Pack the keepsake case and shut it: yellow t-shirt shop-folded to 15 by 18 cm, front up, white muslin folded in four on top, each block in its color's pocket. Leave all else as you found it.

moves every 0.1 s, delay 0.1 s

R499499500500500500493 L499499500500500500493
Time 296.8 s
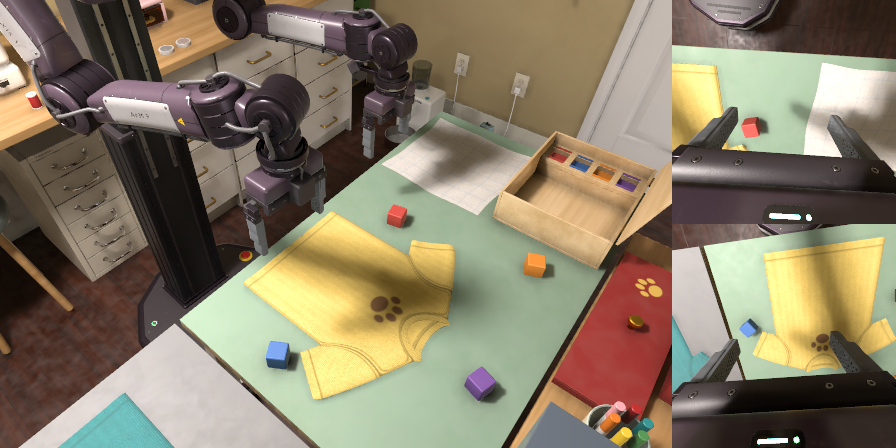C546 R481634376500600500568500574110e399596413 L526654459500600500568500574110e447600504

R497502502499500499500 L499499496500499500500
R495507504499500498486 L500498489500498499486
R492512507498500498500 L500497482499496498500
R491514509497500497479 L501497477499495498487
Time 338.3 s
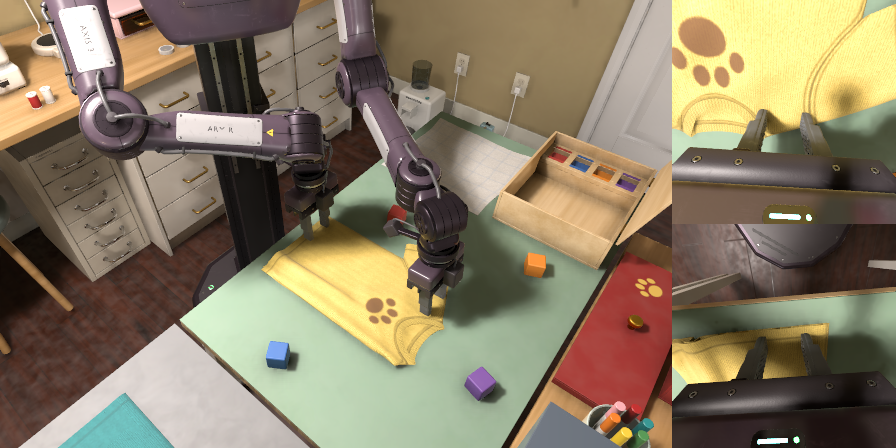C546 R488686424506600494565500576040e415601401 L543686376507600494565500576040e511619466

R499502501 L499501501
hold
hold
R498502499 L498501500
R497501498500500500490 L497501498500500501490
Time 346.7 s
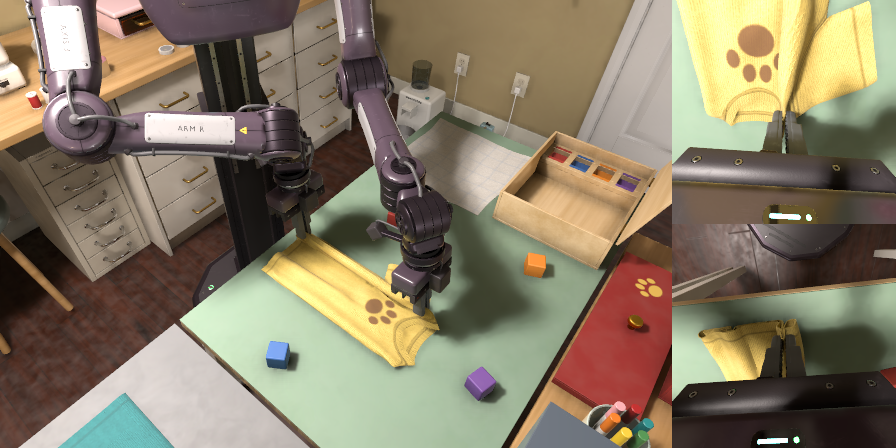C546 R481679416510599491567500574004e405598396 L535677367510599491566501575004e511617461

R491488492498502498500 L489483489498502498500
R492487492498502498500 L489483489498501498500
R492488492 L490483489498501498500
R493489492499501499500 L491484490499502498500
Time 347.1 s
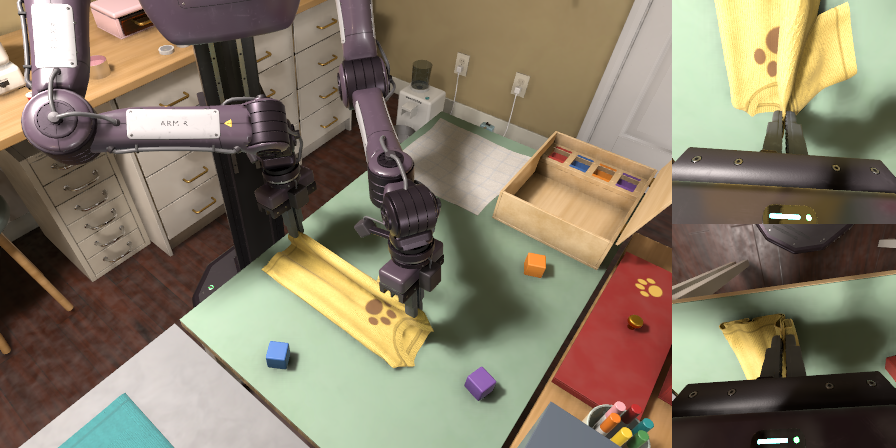C546 R478674412513598487569500573004e400596393 L531671362513598488568501573004e512617459

R493490492498501498500 L491486492499502499500
R494490493e492492493 L492487492499501499500
R494490494499501499500e495489491 L492487492499501499500
R494490495e496489492 L492488492499501499500
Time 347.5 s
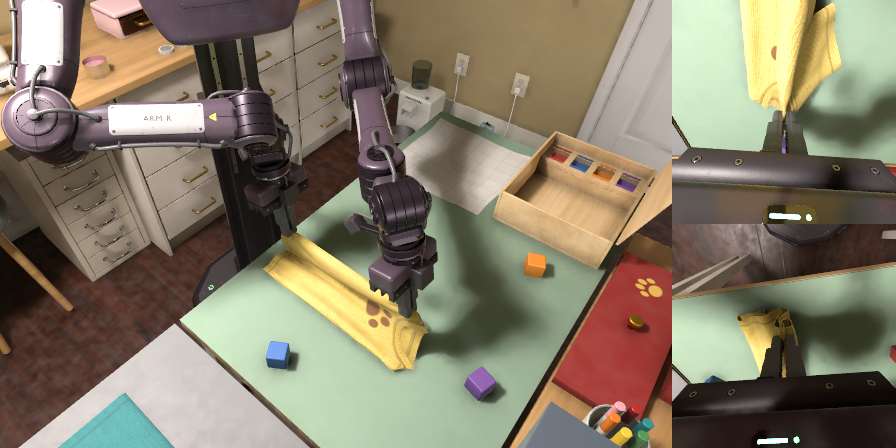C546 R475669408515598485569500572004e396593391 L527664358514598486570500572004e512615456

R494490494499501500500e495489492 L492487492
R494490494499501499500e495488492 L492487493499501499500
R494491494e495488492 L493488493
R494492495500501500500e496488493 L493488493499501499500
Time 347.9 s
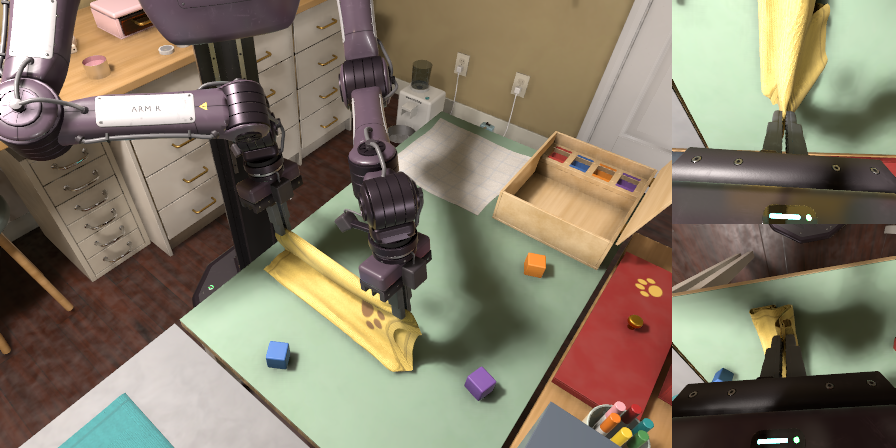C546 R473665405516597484570500571004e394588388 L524659354516598484571500571004e512614453

R495492495500501500500e496489494 L493489494
R496493496499501499500e496492495 L495491495
R497494497 L496493496499500500500
R498496498 L497494498
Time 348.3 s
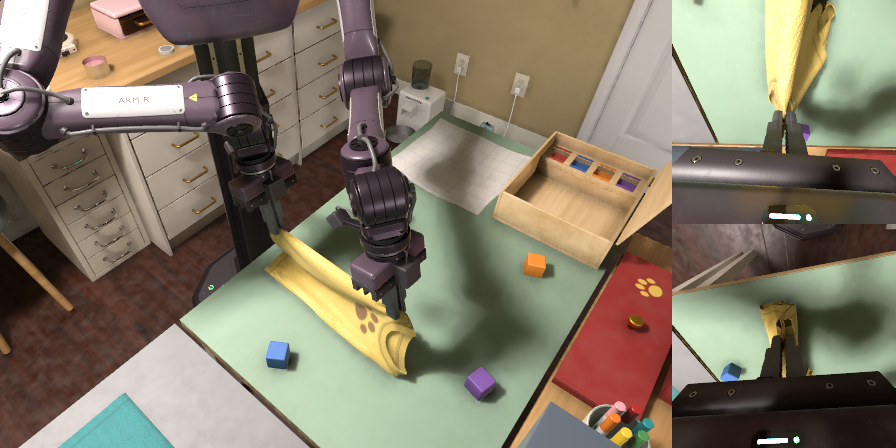C546 R470662403517597483571500570004e392584385 L521655351516597483571500570004e512612450

R499497499 L498495499
R499498500
hold
hold
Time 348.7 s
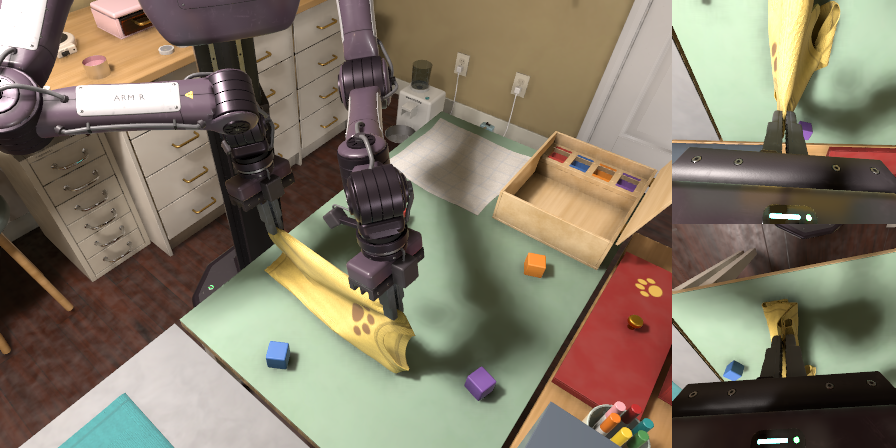C546 R470661402517597483571500570004e391583385 L520653350516597483571500570004e512612449

hold
hold
hold
L500500502
hold
hold
hold
L500499501
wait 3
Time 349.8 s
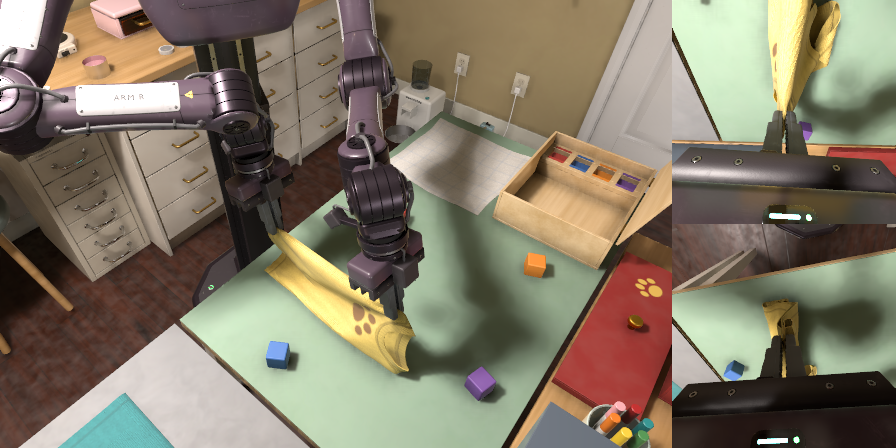C546 R470661402517597483572500570004e391583385 L520653350516597483571500570004e512612450

L500498501500501499500
L499497500
R499498501499501499500 L498495500499501500500
R499497500 L498495499499501500500
R499497500499501499500 L498494499499501499500
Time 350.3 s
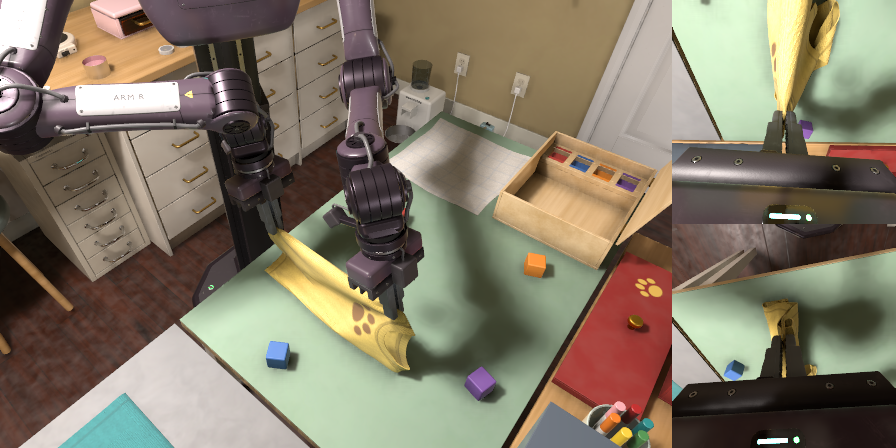C546 R470661402517597482572500569004e391583385 L520652350517597482572500569004e512612449

R500497500499501499500 L497494499
R499497500499501499500 L498494499499500499500
R499497500 L498494499498501499500
R500498500499501499500 L498494499
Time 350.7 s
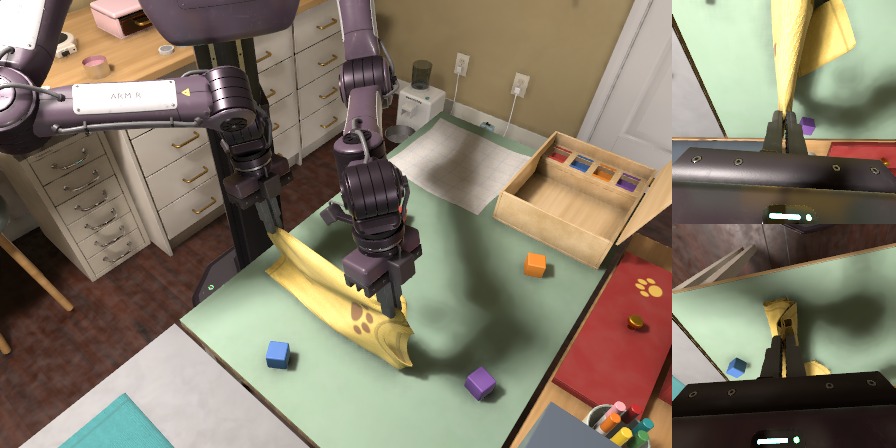C546 R469660401518596481573500569004e390583384 L519650349518597481572500569004e513611449

R500498500 L498495499
hold
L499498500500501499500
R500499501 L499498501
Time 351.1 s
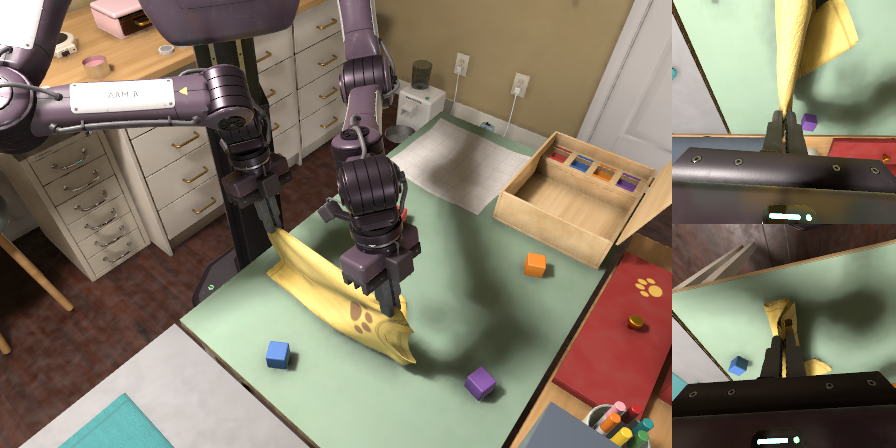C546 R469659401519596480573500568004e390583384 L519649348518596480573500568004e513611449

hold
hold
R500499501499500500500
hold
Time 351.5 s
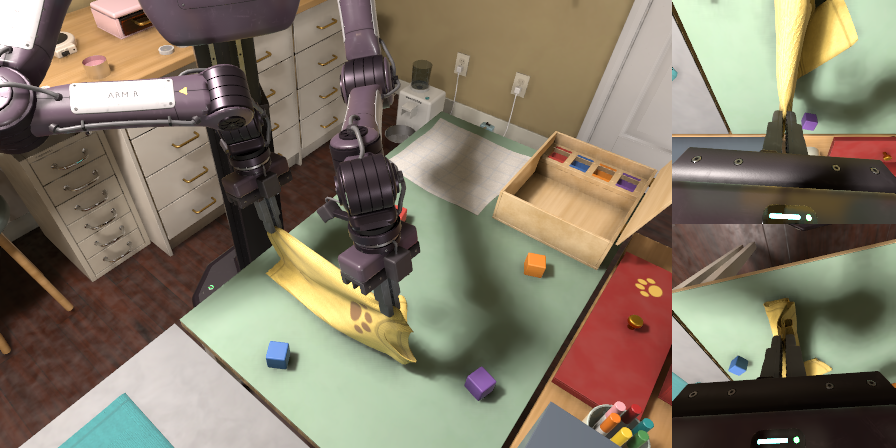C546 R469659401519596480573500568004e390583384 L518648348519596480574500568004e513611449

hold
hold
hold
hold
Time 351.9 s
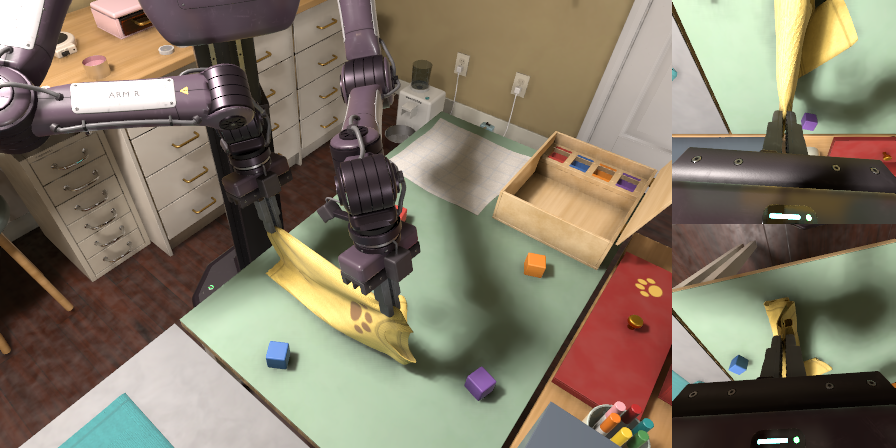C546 R469659401519596479573500568004e390583384 L518648348519596480574500568004e513611449

hold
R499501502501500500500 L500502501
R499502502501500501500 L500505501500500501500
R500503501501500501500 L500508501501499502500
R500504501501500501500 L500508502
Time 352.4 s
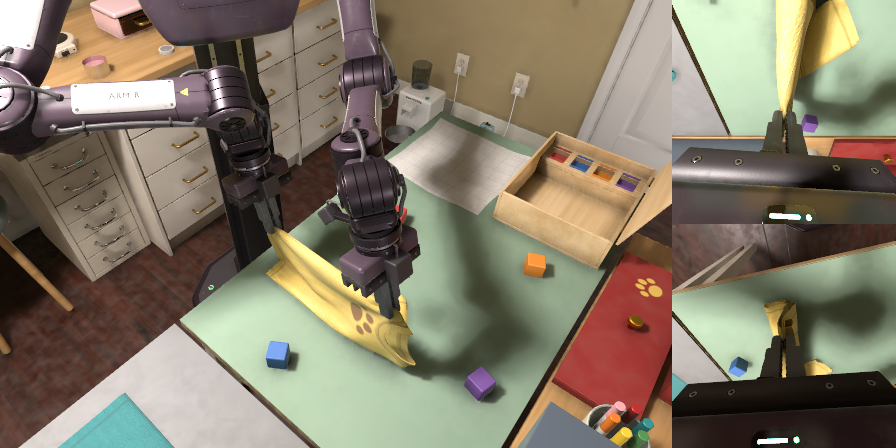C546 R469660401518596480573500568004e390583384 L518650348518596480573500568004e513611449

R499504501501500501500 L501508502501500501500
R499503502501499501500 L501508503501500501500
R500503503 L502505504
R502503504500499501500 L504504505500499501500
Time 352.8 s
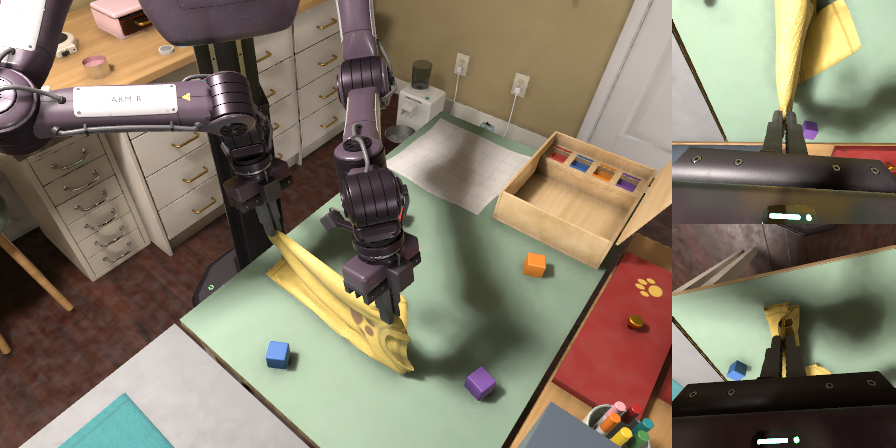C546 R469661401517597482573500569004e390583385 L519654349516597482573500568004e512611449

R503503506499499502500e512498499 L506503507499499502500
R504503507498499502500e516496498 L507503510498499502500
R505502507498499502500e517496498 L508503511498499502500
R504503507498499502500e517496499 L508504511498498502500
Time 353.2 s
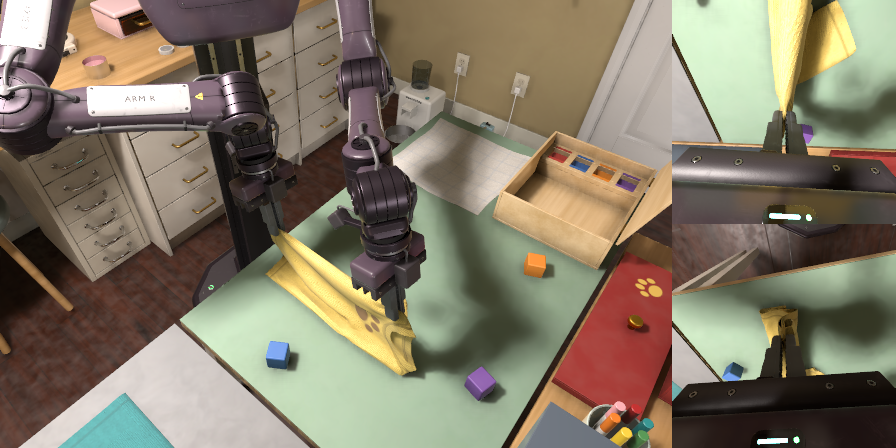C546 R471663403515597481572503570004e394583384 L521656352514597481572503569004e511613452

R503504506499499503500e516495499 L507505509499498502500
R503505505499499503500e516495499 L507507509499499502500
R503505506499499503500e516496499 L506510508499499502500
R503506507500499503500e515497500 L506512508500499503500
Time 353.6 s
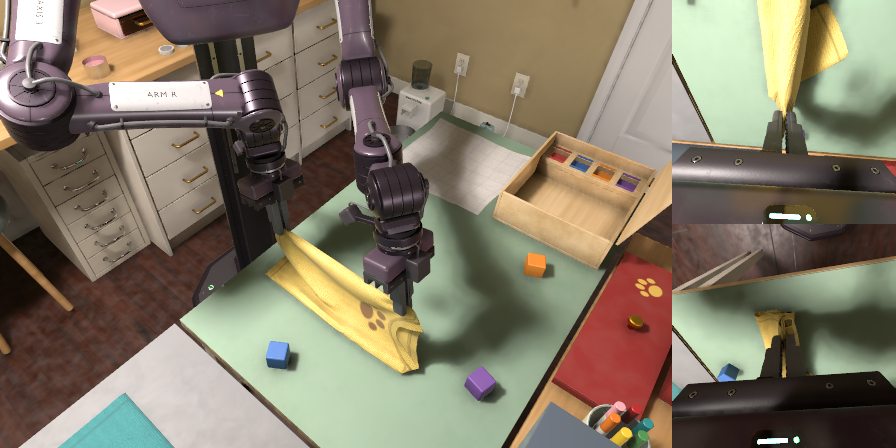C546 R473665405511597479570507571004e402581384 L525659355511597479570507571004e510615456

R503507506500499503500 L506512508500499503500
R503507505500499503500 L506513509499499503500
R503507506500499503500e514501503 L505513509499499503500
R503507506499499503500e516498502 L505512508499499503500
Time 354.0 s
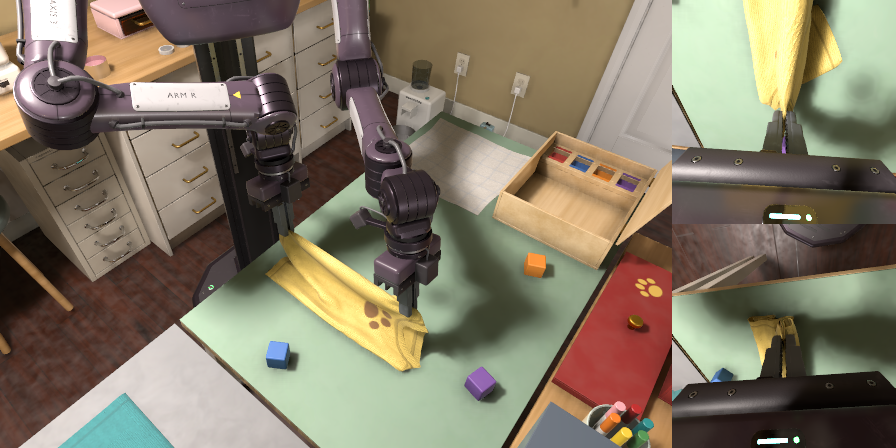C546 R474669407507598479569511572004e408581385 L528665359507598479569511572004e508617459

R504507506499499503500e516497503 L506512509500499503500
R504507507500499503500e515497503 L506511509500499503500
R504507507500499502500e514499504 L505510508499499503500
R503507506499499502500 L505511508499500502500
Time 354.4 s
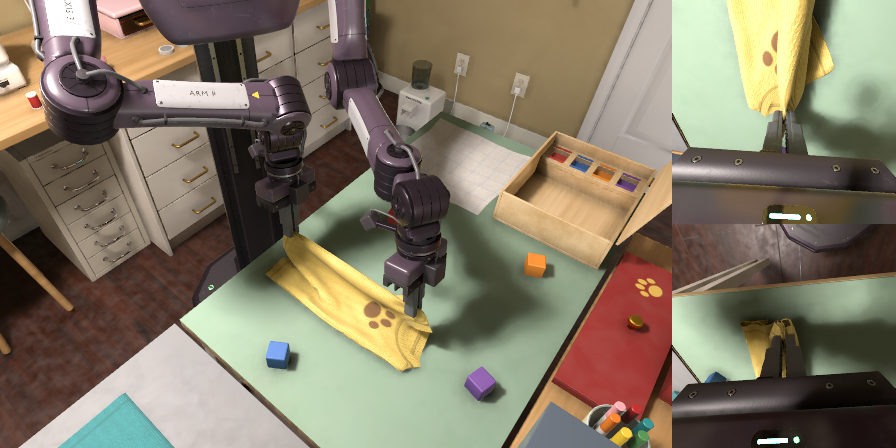C546 R476672410503598479567514573004e416580386 L531670362503598479567514573004e506618461

R503506506499500503500 L506510508499500502500
R504507507499500502500 L506509508499499502500
R505507508498500501500 L505509509498500502500
R505507507498500501500 L505508509498500501500
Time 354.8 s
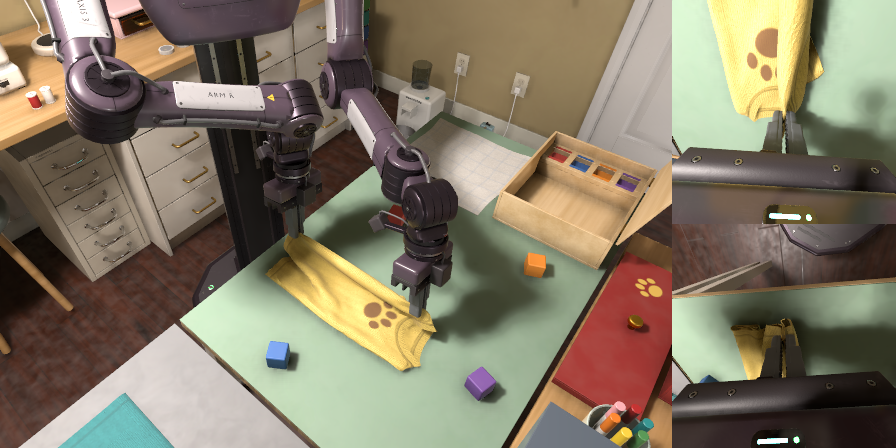C546 R478676412499597477566517573004e421582389 L534675365499597477566517573004e503619463

R505507508498500501500 L506507508498500501500
R505508508497500501500 L506507508498500501500
R505507508 L505507508497500500500e500501505
R504506507498500500500 L504506507497500500500e500501505
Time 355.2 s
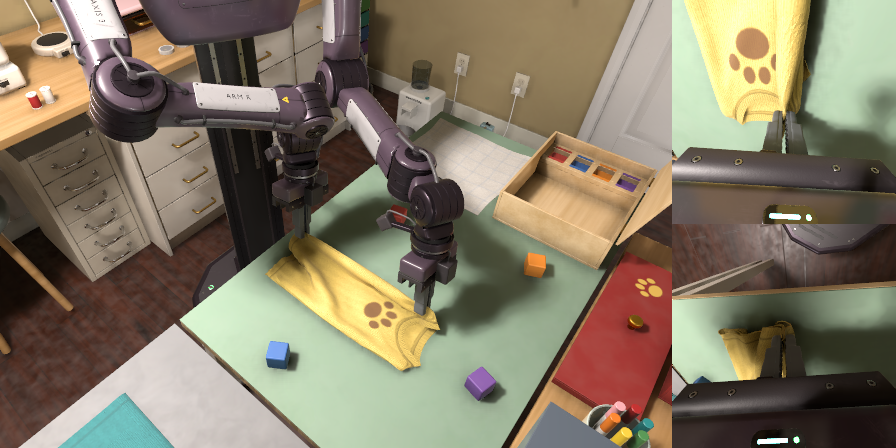C546 R481679415498596474566521572004e427585393 L536679368498597474566521572004e501620465

R504506507498500501500 L504505507
R503505507498500501500 L503505506498501501500
R503504506 L504504506
R503504506499501500500 L503504506498500500500
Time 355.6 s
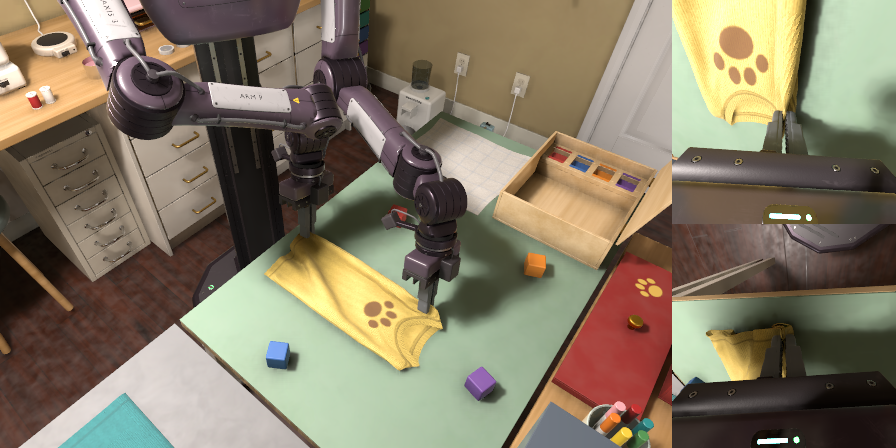C546 R483682418497596471566524571004e431587397 L539682371497596471566524571004e500620468

R503504506498500500500 L502504505
R502503504498500500500e503506507 L502504505499500501500
R501502504e500506505 L502502503
R500502503 L501501502
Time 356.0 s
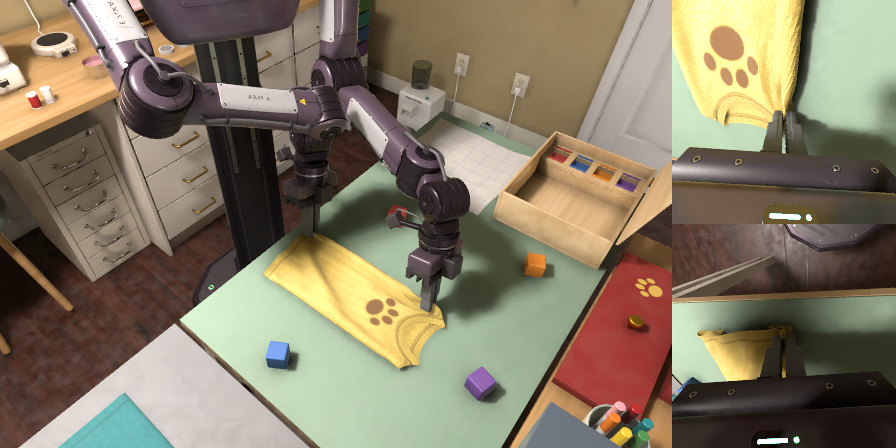C546 R485684420496595469566526570004e433589400 L540684373496595469566526571004e499620469

hold
hold
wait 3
L498499500
hold
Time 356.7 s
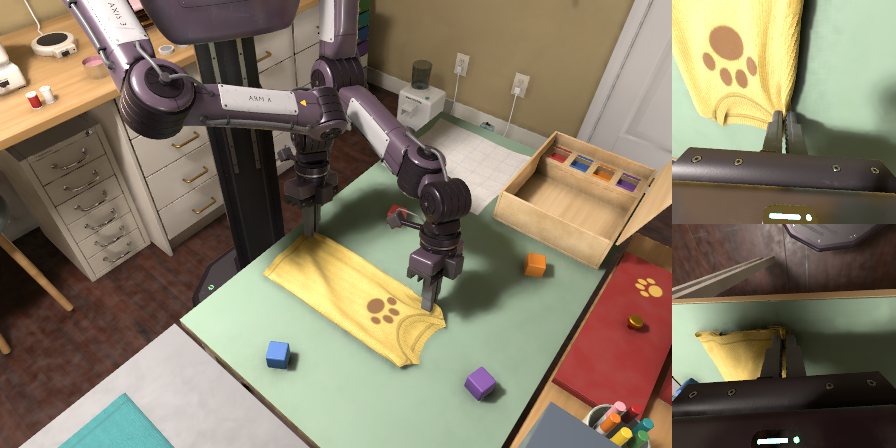C546 R485684421496595469566525570004e433589401 L541684373496595470566526571004e499620469

hold
hold
R499499500500500500512 L499499500499500500512
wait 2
R499500501
